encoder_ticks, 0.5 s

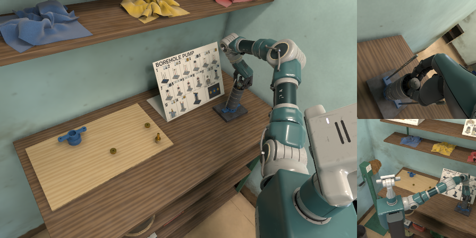R joints 3 115 -54 60 -62 95 -37, 125 -730 186, 0 0 -100, -97 23 0, 23, tips 14 28 124, 24 65 125, 6 66 124, -10 40 63, -21 39 57. Torso joints 768. Base. Camera 340 260 886, 4 -69 -72, -98 -18 12
2082,3357,1434,2732,1338,3131,1623,23,14,28,124,24,65,125,6,66,124,-10,40,63,-21,39,57,768,0,0,2048

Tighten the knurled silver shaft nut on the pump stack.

2186,3497,1309,3031,1139,2813,1360,16,16,36,122,23,62,124,6,63,124,-10,40,65,-21,39,59,768,0,0,2048
